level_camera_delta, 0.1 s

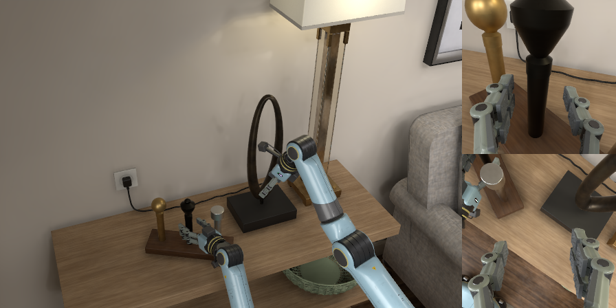R 126 1044 1299, -35 87 35, 51 -14 85, 72. L -133 1232 1317, -60 16 78, 79 -1 61, 58. Camera 2100, 0 58 82, 100 -1 0

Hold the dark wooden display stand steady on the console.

R500500500 L500500500500499500500
